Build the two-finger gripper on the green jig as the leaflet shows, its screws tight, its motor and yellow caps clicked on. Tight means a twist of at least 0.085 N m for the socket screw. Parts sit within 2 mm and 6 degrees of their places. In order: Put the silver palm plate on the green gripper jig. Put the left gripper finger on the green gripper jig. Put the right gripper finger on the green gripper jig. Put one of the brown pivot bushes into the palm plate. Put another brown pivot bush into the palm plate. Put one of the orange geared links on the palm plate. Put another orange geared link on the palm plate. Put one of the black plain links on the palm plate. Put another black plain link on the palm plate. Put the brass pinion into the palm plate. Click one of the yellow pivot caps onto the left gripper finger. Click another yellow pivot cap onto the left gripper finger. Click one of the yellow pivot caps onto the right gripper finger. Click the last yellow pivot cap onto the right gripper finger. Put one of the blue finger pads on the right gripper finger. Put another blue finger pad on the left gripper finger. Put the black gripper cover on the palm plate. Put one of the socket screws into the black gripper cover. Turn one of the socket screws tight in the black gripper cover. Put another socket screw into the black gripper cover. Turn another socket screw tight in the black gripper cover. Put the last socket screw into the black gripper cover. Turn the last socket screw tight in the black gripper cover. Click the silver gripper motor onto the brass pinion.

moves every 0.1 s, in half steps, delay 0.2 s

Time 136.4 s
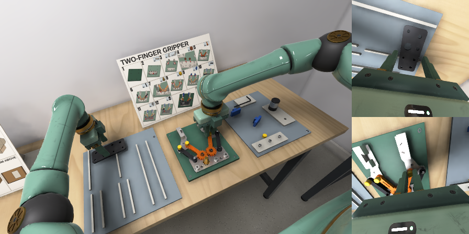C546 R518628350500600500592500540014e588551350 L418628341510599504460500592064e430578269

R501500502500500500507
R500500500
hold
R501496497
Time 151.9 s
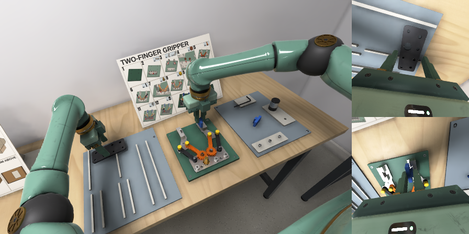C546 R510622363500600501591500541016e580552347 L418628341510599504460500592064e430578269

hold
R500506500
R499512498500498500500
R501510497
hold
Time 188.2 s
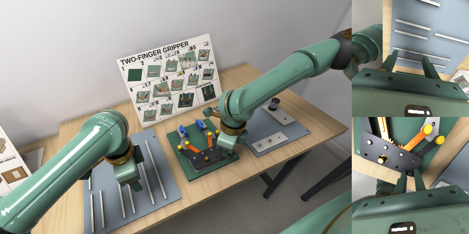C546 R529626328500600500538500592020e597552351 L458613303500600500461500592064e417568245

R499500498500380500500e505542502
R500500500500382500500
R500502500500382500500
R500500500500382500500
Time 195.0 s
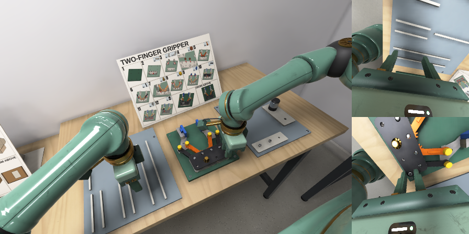C546 R529626328500600499474501597020e598558352 L458613303500600500461500592064e417568245

R502500499500382500500
R502500499501382502500e507542497
R499500498501382502500
R500502500500380500500
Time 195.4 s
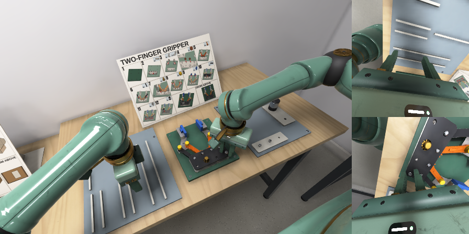C546 R529626328500600499409500541020e598565351 L458613303500600500461500592064e417568245

R500500500500382500500
R499500498500380500500
R501500497502382499500e497538493
R502500499503380501500
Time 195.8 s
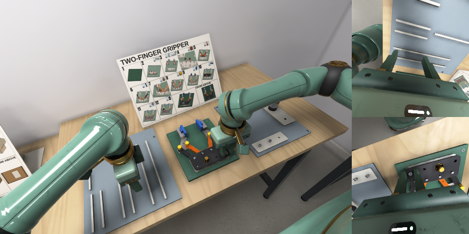C546 R529626329500600499410500456020e599573351 L458613303500600500461500592064e417568245

R500500500501380502500
R500500500500382500500
R501500497500384500500
R501500497500380500500e495540487
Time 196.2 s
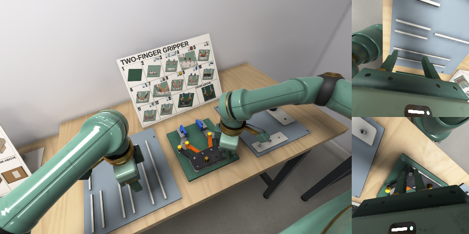C546 R529626328500600500478500402020e599581349 L458613303500600500461500592064e417568245

R502500499502388499500
R500500500502430499500
R500500500500476500500
hold
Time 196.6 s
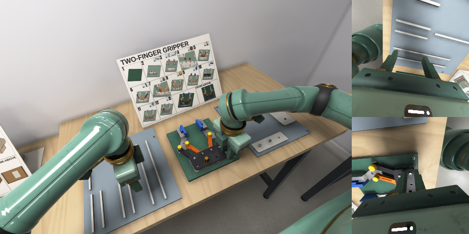C546 R529626328500600500559500420020e598588346 L458613303500600500461500592064e417568245

hold
hold
R499498498500500500480
hold
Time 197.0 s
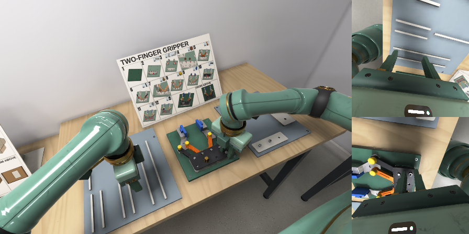C546 R529627329500600500568500426020e598589346 L458613303500600500461500592064e417568245

hold
hold
R502500499500526500500
R502500499500574500500
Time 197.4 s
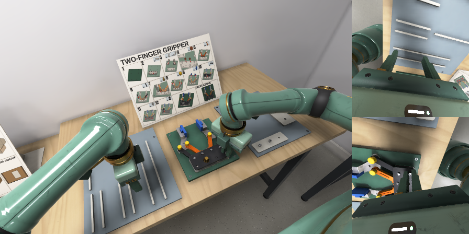C546 R529626328500600500568500427009e597589346 L458613303500600500461500592064e417568245

R500498500500606500500e505470511
R500498500500618500500
R500498500500620500500
R500498500500620500500
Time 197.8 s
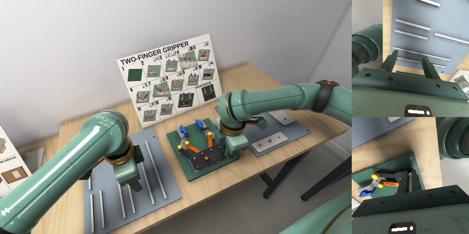C546 R529627328500600500518500402009e598585348 L458613303500600500461500592064e417568245

R500498500500620500500e501468508
R500498500500618500500
R500498500500618500500
R500498500500618500500
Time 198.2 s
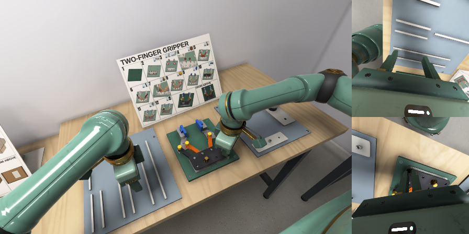C546 R529627328500600499435499424009e599578350 L458613303500600500461500592064e417568245

R500498500500618500500
R502498499500618500500
R502498499500618500500e499470503
R502498499500620500500
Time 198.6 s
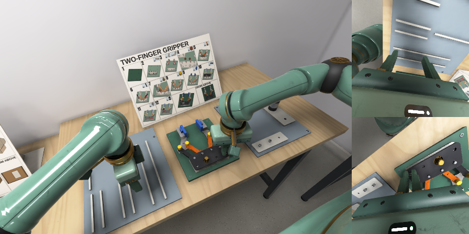C546 R529627328499600499400499501009e599570351 L458613303500600500461500592064e417568245

R502498499500620500500
R502498499500618500500
R502498499500620500500
R502498499500620500500
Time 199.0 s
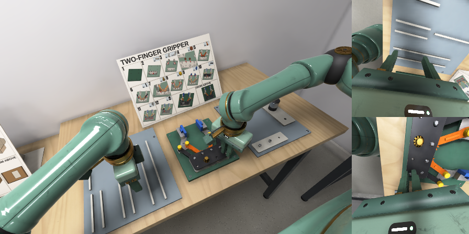C546 R529627328499600500438500578009e598563352 L458613303500600500461500592064e417568245

R502498499500620500500e495470498
R502498499498616501500
R502498499498618501500
R502496499499620498500
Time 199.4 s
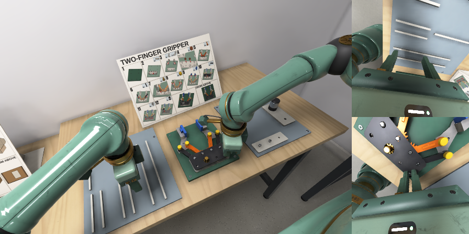C546 R529627328499600501521500598009e597555351 L458613303500600500461500592064e417568245

R502496499499618498500
R502496499500620500500
R502496499500618500500
R500496500500620500500
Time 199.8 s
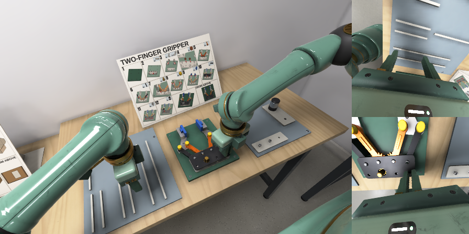C546 R530627328500600500589500546009e595548350 L458613303500600500461500592064e417568245

R500496500500594500514
R500496500500546500511
hold
hold
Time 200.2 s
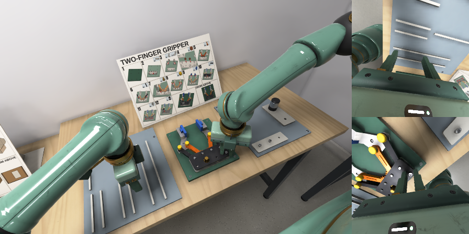C546 R530627328500600500596500473022e592540348 L458613303500600500461500592064e417568245

R501498497500472500500
R501498497500426500500
R502498499500392500500e515538511
R502498499500382500500
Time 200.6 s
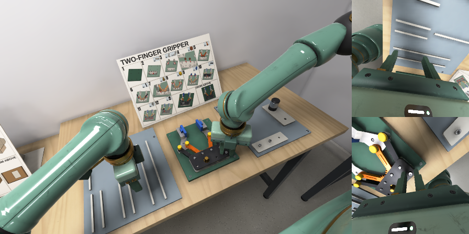C546 R530626328501600500599499487020e592540348 L458613303500600500461500592064e417568245

R500500500501380502500
R500500500503382501500
R502500499502382499500
R502500499500380500500
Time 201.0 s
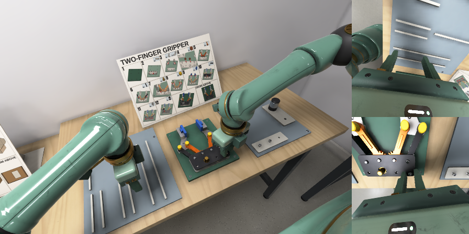C546 R530626328499600500574500567020e595548350 L458613303500600500461500592064e417568245

R500500500500382500500
R499500498500382500500e503540503
R499500498502380499500
R500502500502382499500
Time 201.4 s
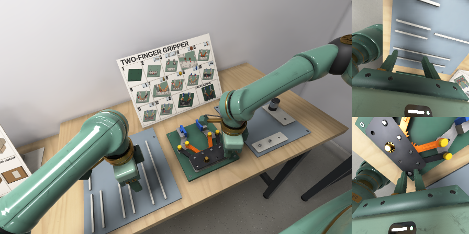C546 R530626328499600500495500600020e598555351 L458613303500600500461500592064e417568245

R500500500500382500500
R500500500500382500500
R500500500500382500500
R499500498500380500500
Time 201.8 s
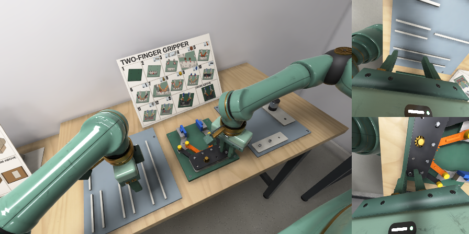C546 R529626328500600499420500560020e598563352 L458613303500600500461500592064e417568245

R499500498500382500500e502540495
R500500500501380502500
R502500499501380502500
R501500497500382500500
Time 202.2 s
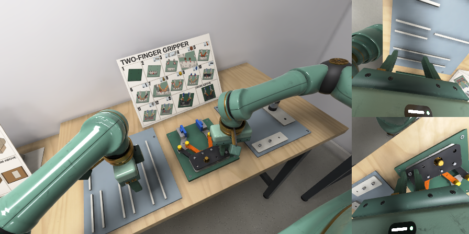C546 R529626328500600499403500476020e599570351 L458613303500600500461500592064e417568245

R499500498502382499500
R500500500503382501500e499538492
R502500499501380502500
R502502499500382500500
